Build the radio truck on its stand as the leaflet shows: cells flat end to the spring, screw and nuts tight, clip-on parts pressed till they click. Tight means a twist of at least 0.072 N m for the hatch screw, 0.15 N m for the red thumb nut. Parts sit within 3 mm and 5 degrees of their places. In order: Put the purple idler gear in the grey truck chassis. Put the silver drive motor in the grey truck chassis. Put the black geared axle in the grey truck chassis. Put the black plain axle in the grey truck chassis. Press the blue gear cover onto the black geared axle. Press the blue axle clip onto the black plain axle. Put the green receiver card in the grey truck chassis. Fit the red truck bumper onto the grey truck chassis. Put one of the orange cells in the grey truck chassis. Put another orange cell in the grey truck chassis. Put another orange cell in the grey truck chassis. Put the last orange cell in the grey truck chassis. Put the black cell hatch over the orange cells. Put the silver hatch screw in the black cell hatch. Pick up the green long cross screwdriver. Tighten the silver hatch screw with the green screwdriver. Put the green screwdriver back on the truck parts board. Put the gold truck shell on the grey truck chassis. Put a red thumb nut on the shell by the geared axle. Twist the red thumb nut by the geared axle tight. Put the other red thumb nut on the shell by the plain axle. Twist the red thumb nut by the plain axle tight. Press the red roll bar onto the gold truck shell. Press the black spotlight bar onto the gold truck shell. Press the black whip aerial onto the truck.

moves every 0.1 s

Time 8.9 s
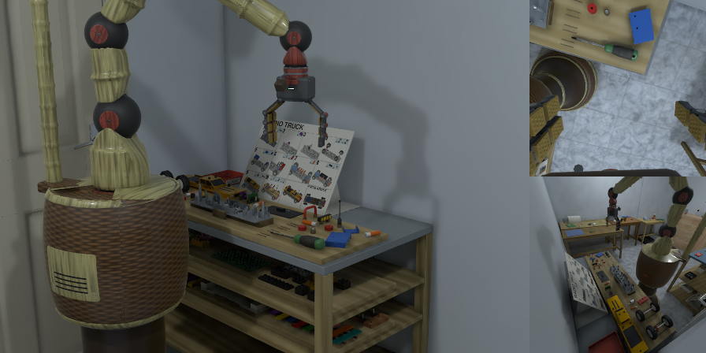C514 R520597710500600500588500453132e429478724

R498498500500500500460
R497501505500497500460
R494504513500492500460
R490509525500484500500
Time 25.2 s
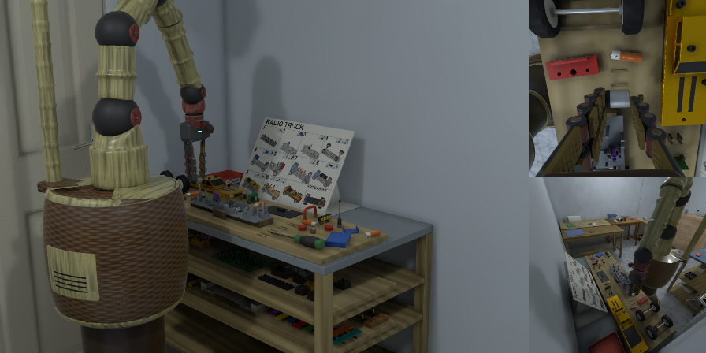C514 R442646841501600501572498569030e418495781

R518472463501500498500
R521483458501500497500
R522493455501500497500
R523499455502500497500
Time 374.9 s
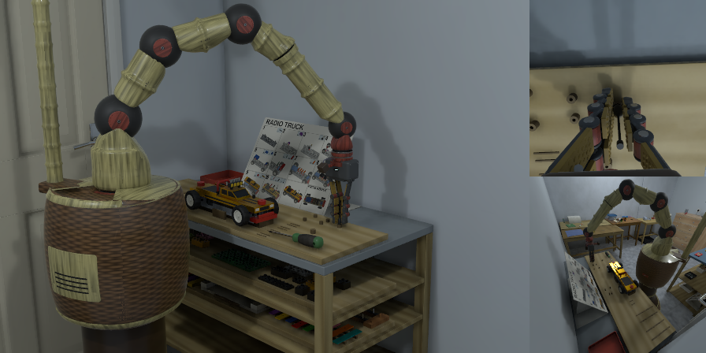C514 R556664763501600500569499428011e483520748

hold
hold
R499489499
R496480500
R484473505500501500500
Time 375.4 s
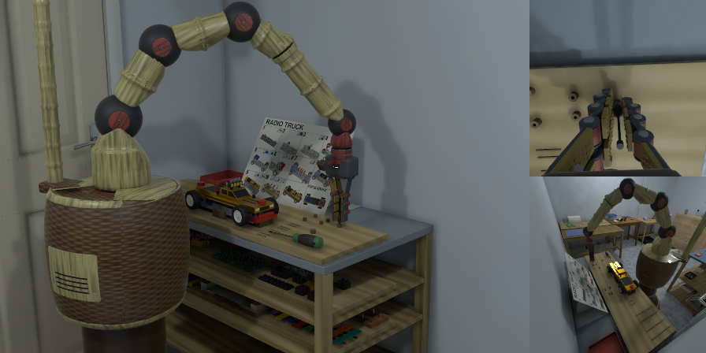C514 R556662763501600500569499428011e481517747

R469473511
R457478517
R451482519
R448486520
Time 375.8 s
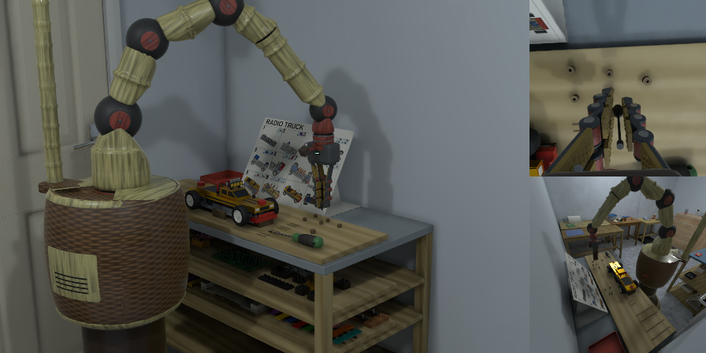C514 R544652768501600500568499427011e469506749

R449486520501501501500
R448487520
R448487520
R448487520
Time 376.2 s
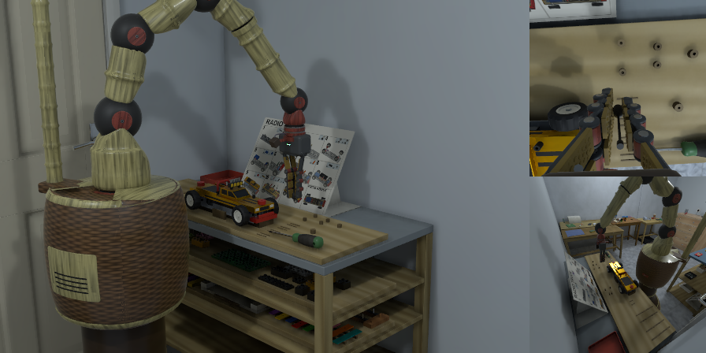C514 R520646778502600500568499426011e456497752

R448487520500501501500
R449487520
R451489519
R460493515
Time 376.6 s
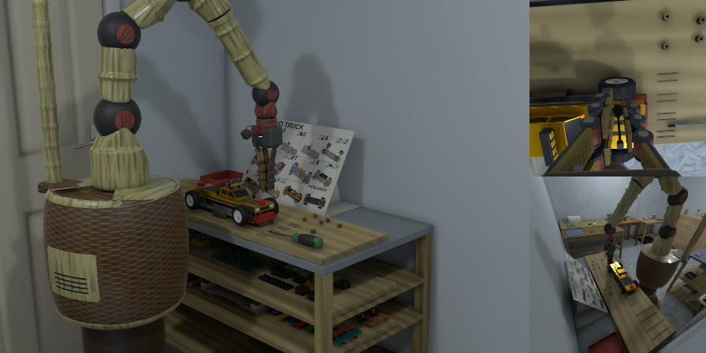C514 R500642786502600500567499426011e442490754

R471497511
R485499506
hold
hold
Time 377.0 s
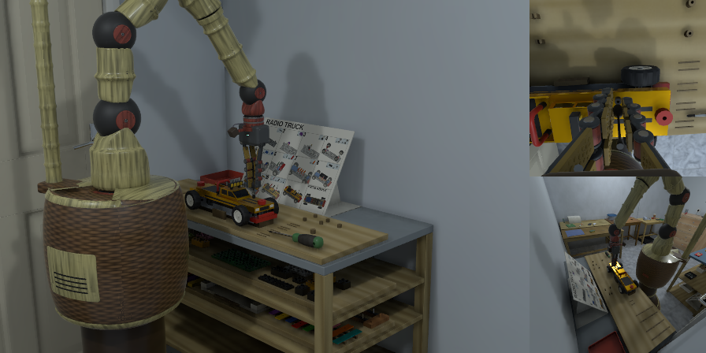C514 R492641789501600500567499426011e438489754

hold
hold
hold
R498504500498500500500
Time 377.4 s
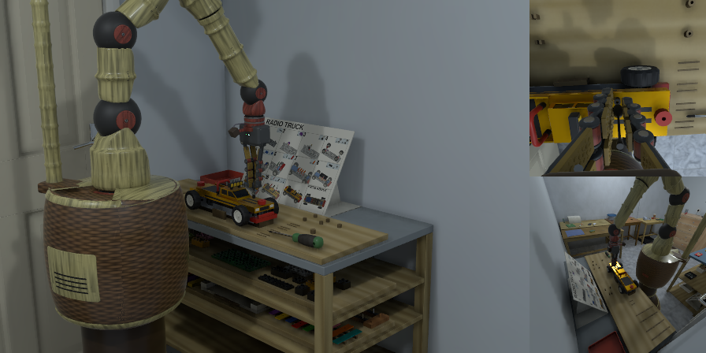C514 R492641789500600500567500426011e438489754

R498510499497500500500
R499512499497500500500
R499509499
hold
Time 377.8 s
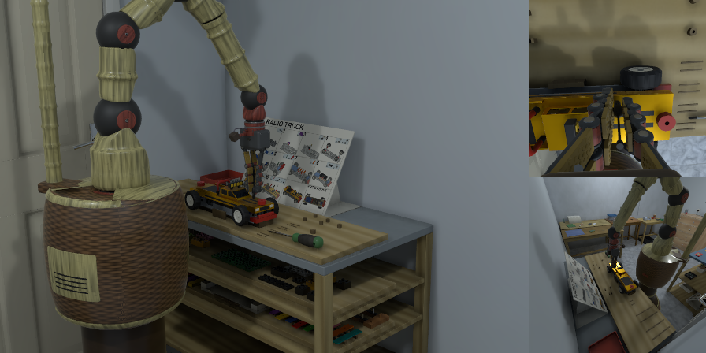C514 R492646789500600497567497426011e441492757

hold
hold
hold
R499502499
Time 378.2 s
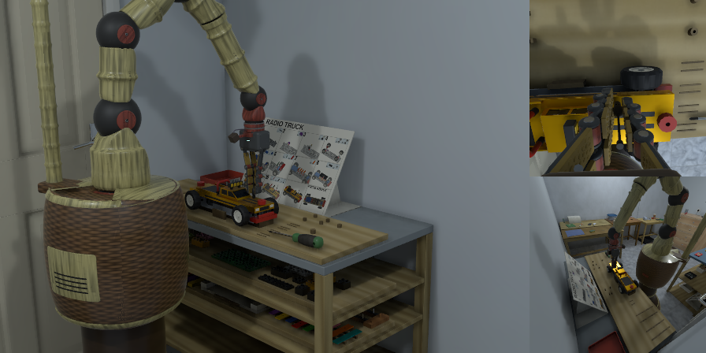C514 R492646789501600497567497426011e441492757

R499504499
hold
R499502499
hold
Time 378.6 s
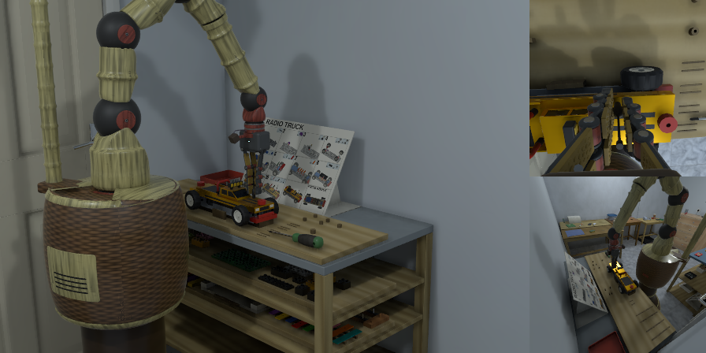C514 R492647789500600497567497426011e441492758

hold
hold
R499506499
R499509499
hold
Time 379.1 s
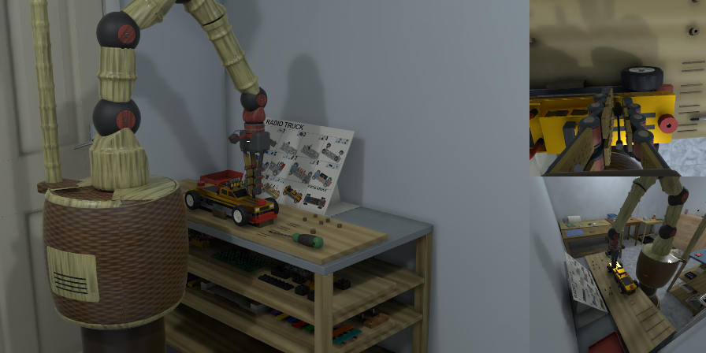C514 R492647789500600497567497426011e442493758

hold
hold
hold
R499503498
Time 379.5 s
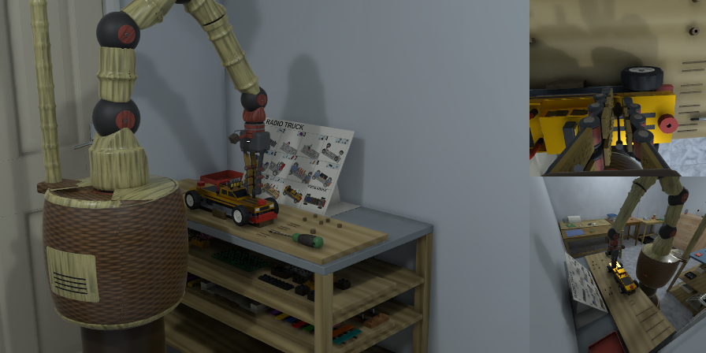C514 R492647790500600496567497426011e442493758

R499499498
R499498498
hold
hold
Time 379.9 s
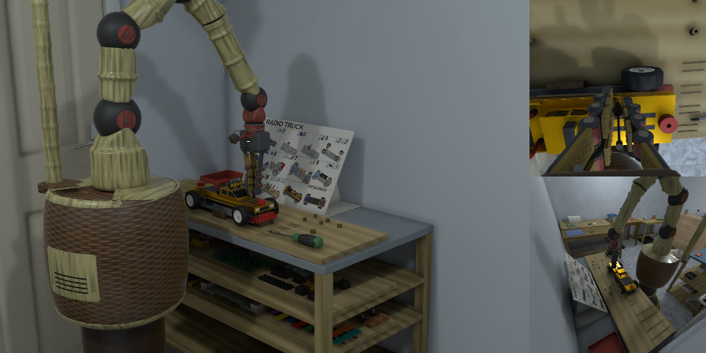C514 R492647789500600497567497426011e441492757

hold
R499499499
R499500499
hold
hold
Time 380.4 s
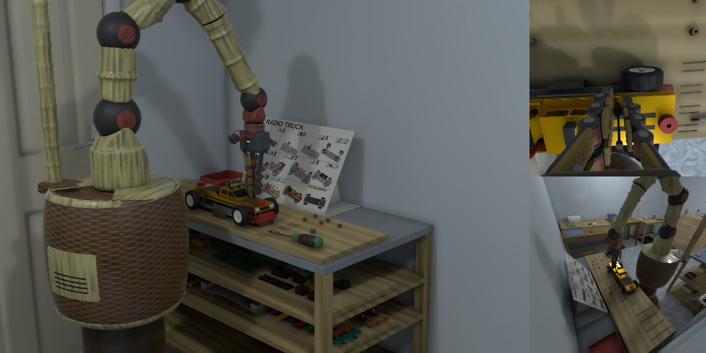C514 R492647789500600497567498426011e441492758

hold
R499501499500500500510
R499501499500500500508
hold
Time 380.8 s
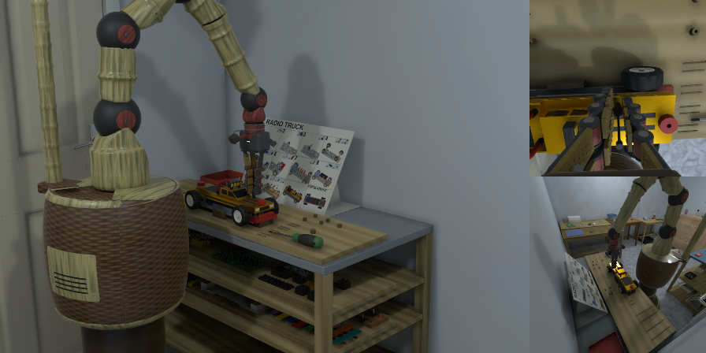C514 R492647789500600497567498426011e441492757

hold
hold
R500499499
hold
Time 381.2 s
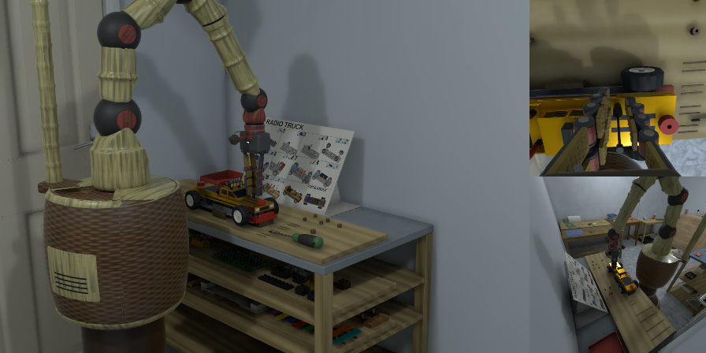C514 R492648789500600497567498426019e442493758

hold
hold
hold
hold
R499489500
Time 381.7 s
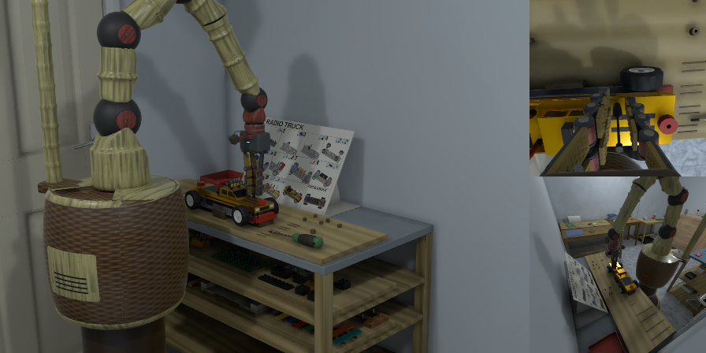C514 R492647789500600497567498426019e442492758

R499479500
R499469499
R498466499
R499464500
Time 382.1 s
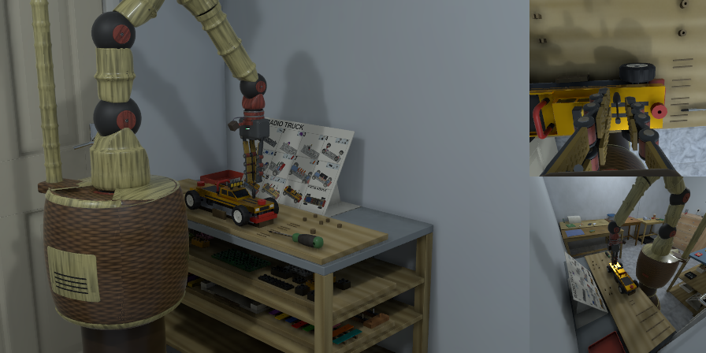C514 R492635789501600497567498426019e436487753

R500463500499501501540
R500459500499501501540
R500456499500500500540
R499462499500500500540
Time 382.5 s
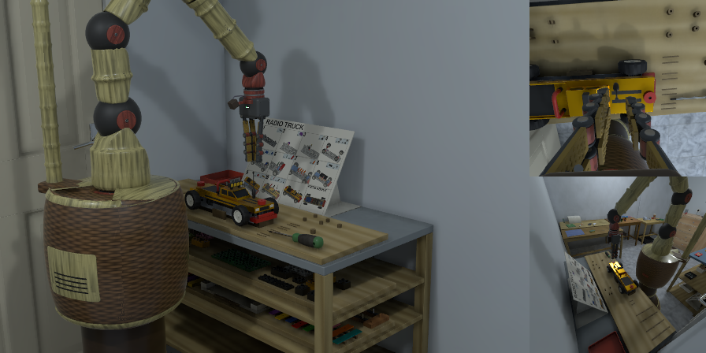C514 R492621789500600497567497425020e427481748

R499472499500500500540
R499486500499500501540
R500495500499500500535
hold
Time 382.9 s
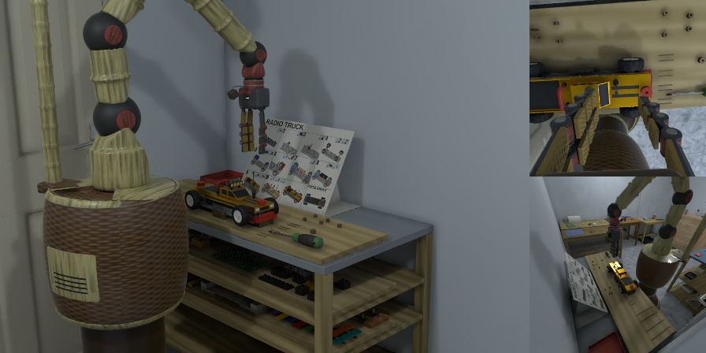C514 R492614789500600496566497425057e424479746

R499499499500500500500
hold
hold
hold
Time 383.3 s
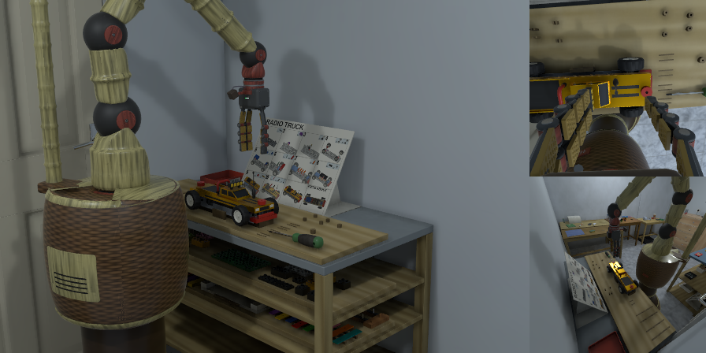C514 R492614789500600496567497425070e424479745

hold
hold
hold
hold
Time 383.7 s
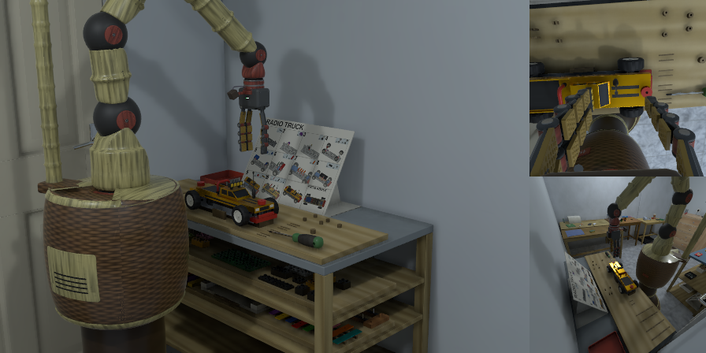C514 R492614789500600496567497425070e424479746

hold
hold
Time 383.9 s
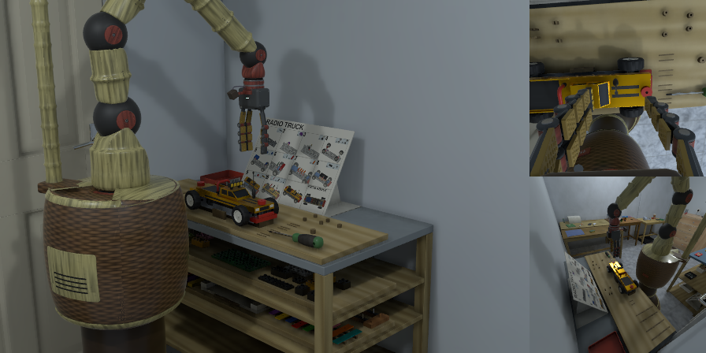C514 R492614789500600496567497425070e424479746

hold
hold
hold
hold
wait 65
done
